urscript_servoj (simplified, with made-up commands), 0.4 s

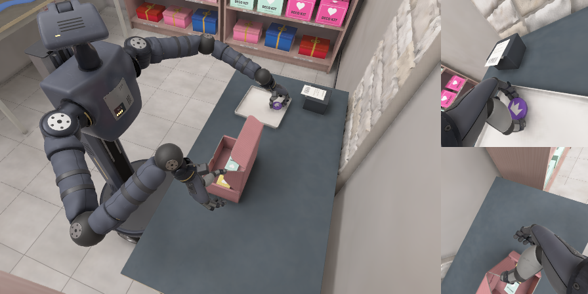R joints 67 43 -44 107 61 -97 146, 601 -184 251, 47 69 -56, 23 -70 -67, 81, tips 15 -1 124, 21 95 125, 4 95 125, -13 94 122, -28 95 107. L joints 71 55 -83 68 48 -58 66, 657 492 19, 2 1 -100, -78 -63 -2, 49, tips 14 -11 124, 24 -74 125, 6 -76 125, -10 -40 62, -21 -39 56. Torso joints 641. Base. Camera 733 -561 987, -21 57 -80, 93 36 1
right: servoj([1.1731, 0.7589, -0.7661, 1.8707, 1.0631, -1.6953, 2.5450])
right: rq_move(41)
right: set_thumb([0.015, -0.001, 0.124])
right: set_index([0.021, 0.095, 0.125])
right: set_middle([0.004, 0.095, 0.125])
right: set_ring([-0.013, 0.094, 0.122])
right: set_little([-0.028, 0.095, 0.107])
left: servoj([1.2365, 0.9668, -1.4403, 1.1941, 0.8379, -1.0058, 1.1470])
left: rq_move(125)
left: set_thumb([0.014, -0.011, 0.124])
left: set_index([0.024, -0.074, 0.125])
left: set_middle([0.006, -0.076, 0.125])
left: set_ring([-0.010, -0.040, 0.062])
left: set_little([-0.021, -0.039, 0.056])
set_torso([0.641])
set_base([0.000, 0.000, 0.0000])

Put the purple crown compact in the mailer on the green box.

right: servoj([1.1730, 0.7599, -0.7653, 1.8721, 1.0638, -1.6957, 2.5454])
right: set_index([0.021, 0.094, 0.125])
left: servoj([1.2454, 0.9747, -1.4359, 1.2090, 0.8342, -1.0205, 1.1460])
left: rq_move(167)
left: set_thumb([0.015, -0.019, 0.124])
left: set_index([0.023, -0.071, 0.125])
left: set_middle([0.006, -0.074, 0.125])
left: set_ring([-0.010, -0.041, 0.059])
left: set_little([-0.021, -0.040, 0.054])
